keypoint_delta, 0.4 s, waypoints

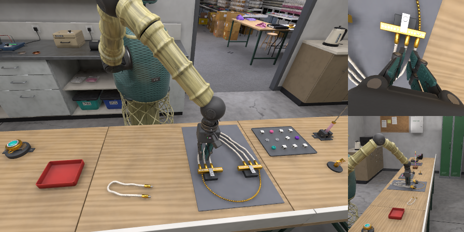R 142 557 459, -1 100 -4, -100 -1 -1, 15. Base. Camera 625, 2 61 79, 100 -2 0

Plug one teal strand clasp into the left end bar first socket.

R469494486495499478497499527 B500500500
